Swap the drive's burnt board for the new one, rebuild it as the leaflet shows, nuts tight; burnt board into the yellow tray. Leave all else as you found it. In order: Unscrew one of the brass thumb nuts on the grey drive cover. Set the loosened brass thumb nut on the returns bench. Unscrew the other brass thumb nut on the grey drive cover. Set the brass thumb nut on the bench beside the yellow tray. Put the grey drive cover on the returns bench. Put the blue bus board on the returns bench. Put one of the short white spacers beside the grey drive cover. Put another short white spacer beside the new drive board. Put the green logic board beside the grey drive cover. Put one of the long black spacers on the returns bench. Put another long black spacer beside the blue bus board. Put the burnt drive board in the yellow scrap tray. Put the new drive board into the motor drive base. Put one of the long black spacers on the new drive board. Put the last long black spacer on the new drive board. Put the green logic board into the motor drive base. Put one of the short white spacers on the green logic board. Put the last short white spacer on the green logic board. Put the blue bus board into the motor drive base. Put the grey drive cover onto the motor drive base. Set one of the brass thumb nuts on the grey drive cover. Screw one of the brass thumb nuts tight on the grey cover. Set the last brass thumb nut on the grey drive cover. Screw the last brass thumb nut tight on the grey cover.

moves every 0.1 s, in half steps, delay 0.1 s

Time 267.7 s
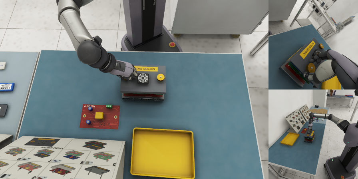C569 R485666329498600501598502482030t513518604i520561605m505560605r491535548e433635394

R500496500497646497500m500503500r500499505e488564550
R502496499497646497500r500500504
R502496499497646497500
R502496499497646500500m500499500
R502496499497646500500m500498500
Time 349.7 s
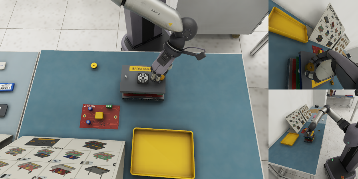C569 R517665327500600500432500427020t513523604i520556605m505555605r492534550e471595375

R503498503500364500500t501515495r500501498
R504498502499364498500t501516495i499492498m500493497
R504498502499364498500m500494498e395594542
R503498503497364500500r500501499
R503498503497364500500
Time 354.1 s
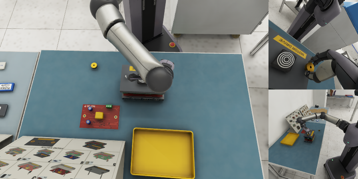C569 R518663327500600500537500593019t512523604i520555605m505555605r492536547e471618365

Re495542494
Re498540494
hold
hold
Rt503516495
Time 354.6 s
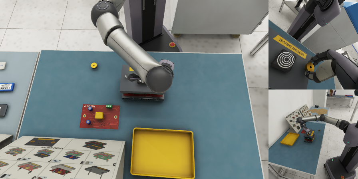C569 R518663327500600500537500593019t512523604i520555605m505555605r492536547e470625364

hold
hold
R501490504
R501484504
R501472504
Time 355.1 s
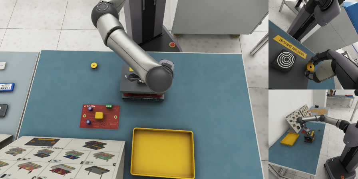C569 R518662327500600500538500593019t513523604i520555605m505555605r492536547e470625364

R501464502500506500500e500474506
R507460496500540500500e485470508
R515462487498578501500
R527472471500608500500
R541484456500622500500
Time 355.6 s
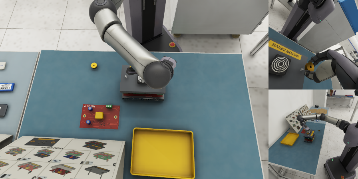C569 R519657326500600500553500585019t513523604i520556606m505555605r492536547e469621365

R552494447502626499500
R559500440499628498500
R561502439499628498500e479494513
R561506439499628498500e490494506
R561510439497628497500
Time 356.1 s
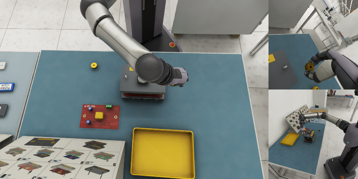C569 R528655316498600501599502514019t513523604i520556606m505555605r492536547e463619368

R561512439497628497500
R559516440496628498500
R560520441496626498500e565456486
R559526443496626498500e588460481
R556532443494626500500e612468479
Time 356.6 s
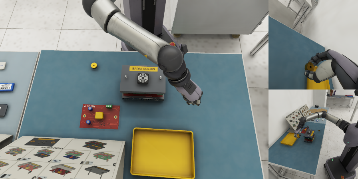C569 R541660302499600502566502425019t513523604i520556606m505555605r492536547e471612367

R553538445494620500500e630482478
R550544448494608500500e639500482
R547554453494576500500e623524485
R541560459496542501500t501515496i499491497e599542488
R535568467e571554490
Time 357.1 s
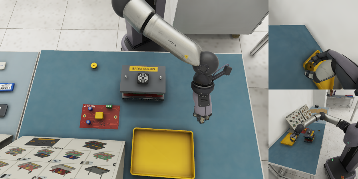C569 R550667292501600501503501400019t513523604i520556606m505555605r492536547e492611364

R527574473
R521578481
R515578487
R510570494
R506560498
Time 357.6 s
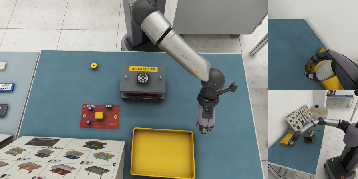C569 R556684286500600501495501400019t513523604i521556605m505555605r492536547e505623362

R503542500
R501528502
hold
hold
Rt503515495m499495498
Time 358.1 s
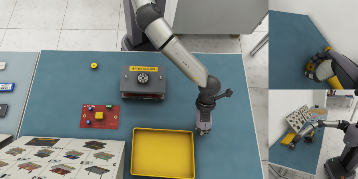C569 R557692286500600501495501400019t513523604i521556605m505555605r492536547e507626362

hold
hold
Rt501507498i499495499m500497499
Rt499500500i500499500m501500500
Rt499498500i500501500m501502500
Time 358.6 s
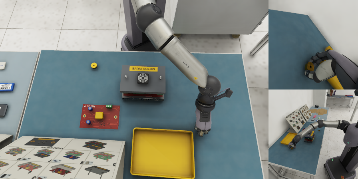C569 R557692286500600500495500400020t513523604i521556605m504555605r492536547e507627362

Rt499497500i500502500m501503500
Rt500497500i500504500m500504500
Rt500492500i500508500m500508500r500499502
Rt500487500i499514500m500514500r500499504
Rt500488500r500498505
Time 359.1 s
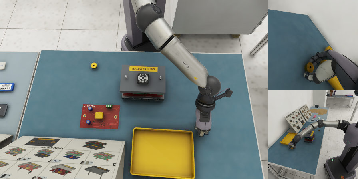C569 R557692286500600500495500400029t513519604i521561605m505560605r492536547e507627362

Rr500499505
Rm500503500r500499505
hold
hold
hold
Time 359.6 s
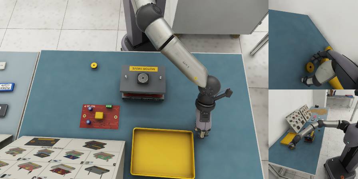C569 R557692286500600500495500400052t513507604i520572605m505572605r492534555e507627362

hold
R501494502
R501490502
R501482502
R500474503
R498462504
R497446505
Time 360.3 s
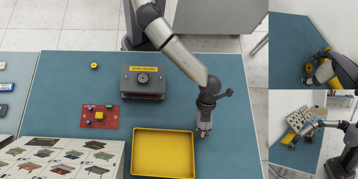C569 R557690286500600500495500400052t513507604i520572605m505572605r492534555e507625362

R492422509
R480398517e456442504
R464386529e432434507
R445386543
R430396556
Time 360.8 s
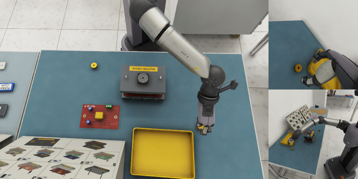C569 R554675288500600500495500400052t513507604i520572605m505572605r492534555e500616363

R415412567
R404432576
R397448583
R392462587e364492548
R390474587e365512552
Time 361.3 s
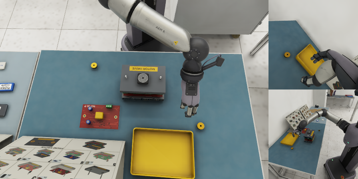C569 R537657300500600499495499400052t513507604i520572605m505572605r492534555e476604368

R388482588e365534558
R388490588
R391496585
R400500580
R416508568
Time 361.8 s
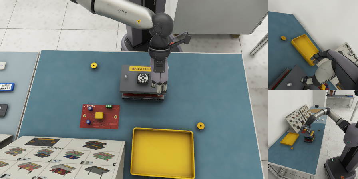C569 R511654319500600500495500400052t513507604i520572605m505572605r492534555e445613383

R439518551
R462522533
hold
R494508508
hold
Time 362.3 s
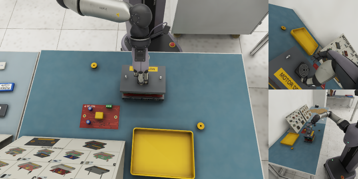C569 R501656327500600500495500400052t513507604i520572605m505572605r492534555e437624388

hold
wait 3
R502500499
hold
hold
hold
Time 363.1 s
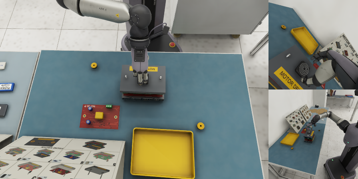C569 R501657327500600500495500400052t513507604i520572605m505572605r492534555e437624389

R503510500
R503522500
R502536499
R500544500
R500538500
R501530502
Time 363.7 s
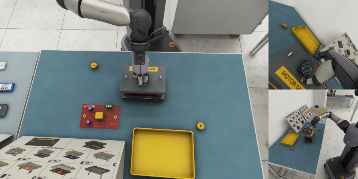C569 R501662327500600500495500400052t513507604i520572605m505572605r492534555e437625389

hold
hold
hold
hold
Rt500506500i500496500m500496500
Rt500507500i500495500m500495500
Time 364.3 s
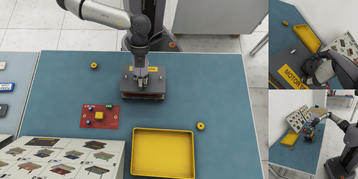C569 R501666327500600500495500400052t513507604i520572605m505572605r492534555e436626389

hold
Rt500505500i500495500m500495500
Rt500504500i500495500m500495500
Ri500495500m500495500
Ri499498500m500499500
Rt501511498i499495499m500495498r500500498
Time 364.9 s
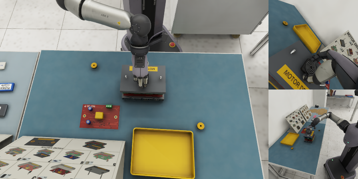C569 R501666327500600500495500400038t513515604i520565605m506565605r492534555e436626389

Rt501519496i499491498m500492497
Rt502521495i499490498m499490497r500500497
Rt502521495i499489498m499489497
Rr500500498
Rr500500498
R501490502r500500498
R501480502
R501462502r500500498
R501448502
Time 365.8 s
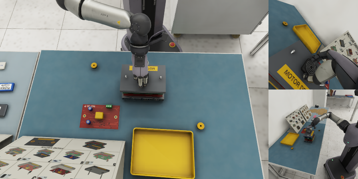C569 R501664327500600500495500400036t513515604i520565605m505565605r492534550e436626389

R501438502
R505438503t501521495r500501498
R521442506
R540454510
R576468516
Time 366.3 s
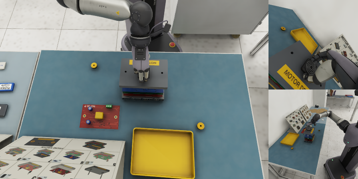C569 R503652327500600500495500400036t512515604i520565605m505565605r492535548e439620387

R605482522r500501499
R626494528e585410454
R636500530e599418452
R638506530e611428453
R637514528e616440456
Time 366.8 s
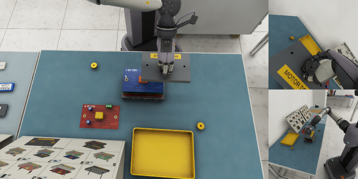C569 R524650331499600500495500400036t512515604i520565605m505565605r492536547e451605381

R631532528e619458459
R622554526e617476461
R603580524e606498463
R581602519e592516465
R553618515e572532466
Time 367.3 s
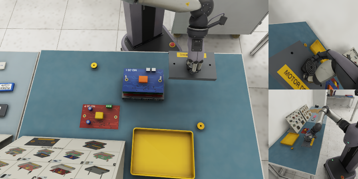C569 R549660336499600500495500400036t512515604i520565605m505565605r492536547e475597372

R532626509e557542468
R514616507e540544473
R507598505e528542478
R503570503
R501546504
